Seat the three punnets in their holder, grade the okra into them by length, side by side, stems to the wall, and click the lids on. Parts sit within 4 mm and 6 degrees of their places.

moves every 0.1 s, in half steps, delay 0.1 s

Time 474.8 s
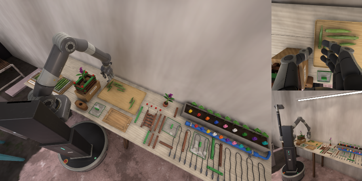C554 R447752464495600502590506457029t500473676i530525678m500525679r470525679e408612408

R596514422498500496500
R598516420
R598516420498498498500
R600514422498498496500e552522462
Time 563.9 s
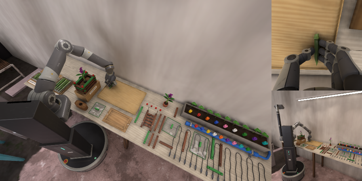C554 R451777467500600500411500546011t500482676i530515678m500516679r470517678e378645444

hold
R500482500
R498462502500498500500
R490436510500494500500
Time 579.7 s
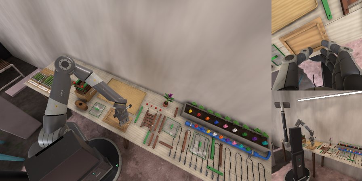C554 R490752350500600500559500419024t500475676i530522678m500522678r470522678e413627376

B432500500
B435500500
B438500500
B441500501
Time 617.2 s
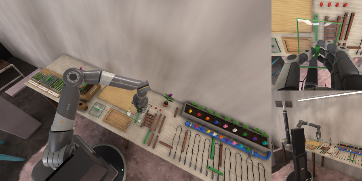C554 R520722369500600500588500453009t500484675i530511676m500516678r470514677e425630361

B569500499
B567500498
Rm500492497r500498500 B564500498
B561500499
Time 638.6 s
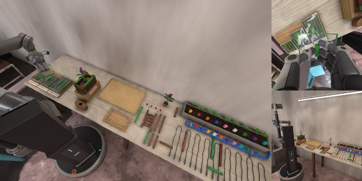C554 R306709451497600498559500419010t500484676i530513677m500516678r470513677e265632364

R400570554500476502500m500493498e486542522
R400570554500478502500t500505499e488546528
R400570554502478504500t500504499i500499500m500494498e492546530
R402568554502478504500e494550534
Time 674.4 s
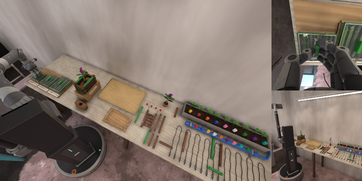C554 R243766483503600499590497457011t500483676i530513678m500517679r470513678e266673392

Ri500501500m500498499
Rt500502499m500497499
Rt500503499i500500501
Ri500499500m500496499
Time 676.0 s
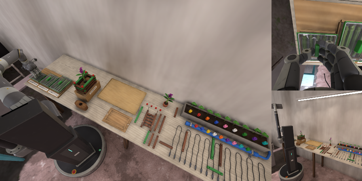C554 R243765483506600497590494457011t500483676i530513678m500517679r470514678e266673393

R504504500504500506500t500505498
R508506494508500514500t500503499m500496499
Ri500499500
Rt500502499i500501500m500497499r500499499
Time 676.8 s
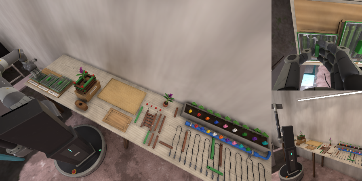C554 R243766483501600500590499457011t500483676i530513678m500517678r470513678e264671390

Rt500504499
R500502498500500502500
hold
Rt500503499
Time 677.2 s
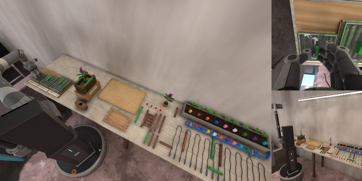C554 R244766483500600500590500457011t500483676i530513678m500517678r470513678e264671390

R500502500t500502499m500497499
hold
Rr500501500
Rt500501500m500499500r500501500
Rm500499500r500499500
Rt500499500i500501500m500501500r500501500
Rt500497500i500503500m500503500r500503500
Rt500496500i500505500m500504500r500504500
Rt500493500i500508500m500506500r500507500
Rt500493500i500507500r500506500
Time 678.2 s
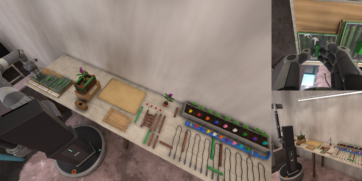C554 R244766483500600500590500457016t500481676i530516678m500520679r470516678e264671390

Rt500493500
Rm500502499
hold
R500494500m500500499
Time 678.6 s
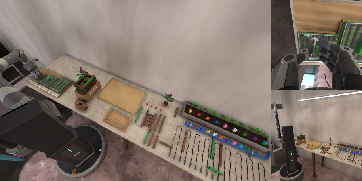C554 R244766483500600500590500457026t500474676i530522678m500523678r470521678e264671390

R500478500m500498500
R502456498t500493500i500509500m500507500r500509500
R506432494t500491500i500511500m500510500r500512500e494466484
R514418482t500493500r500510500e488454466
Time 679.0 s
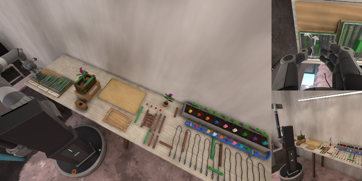C554 R244759482500600500590500457033t500470676i530526678m500526678r470526678e264666388

R528414456e480436442
R542420438e480428430
R542434436
R536450448
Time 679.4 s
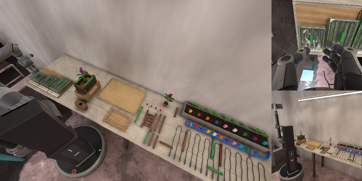C554 R250743474499600500590501457045t500465676i530533678m500533678r470533678e260655378

R526466464
R516480478
R508492490
hold
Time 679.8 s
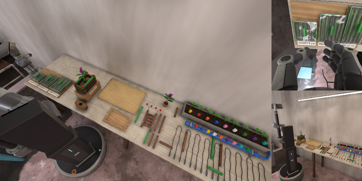C554 R256735465499600500590501457045t500465676i530533678m500533678r470533678e259647368

hold
hold
hold
hold
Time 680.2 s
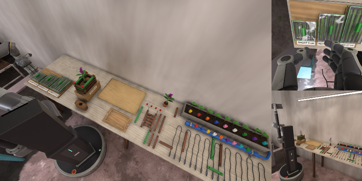C554 R256735465500600500590500457045t500465676i530533678m500533678r470533678e259647368

hold
hold
hold
hold
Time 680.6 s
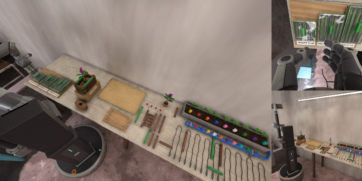C554 R256735465500600500590500457045t500465676i530533678m500533678r470533678e259647368

hold
hold
hold
hold
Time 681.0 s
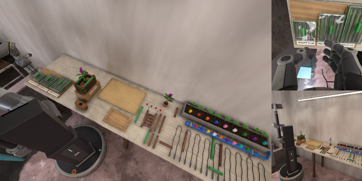C554 R256735465500600500590500457045t500465676i530533678m500533678r470533678e259647368

done
